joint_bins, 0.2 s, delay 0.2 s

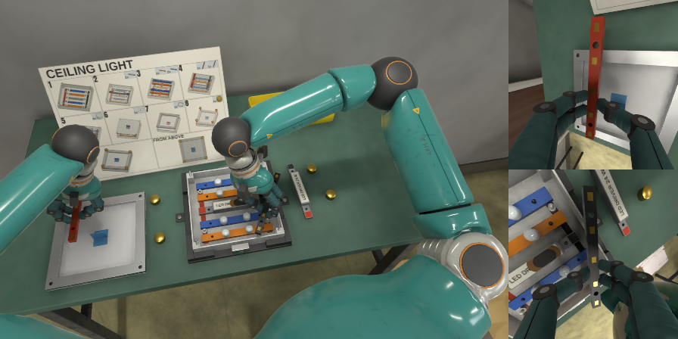R joints 144 42 -92 104 -58 92 40, 392 -25 75, -17 -23 -96, -65 -70 29, 8, tips 0 -11 145, 12 14 146, -12 14 146. L joints 135 84 -96 103 -91 97 -58, 545 366 80, 8 37 -93, -21 -90 -38, 8, tips 0 12 144, 12 -13 146, -12 -14 146. Torso joints 311. Base. Camera 65 158 738, 53 -25 -81, -41 -91 1

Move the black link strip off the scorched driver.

125 128 125 132 125 120 138 0 128 128 128 128 128 128 128 128 128 128 128 128 128 128 128 128 0 128 128 128 128 128 128 128 128 128 128 128 128 128
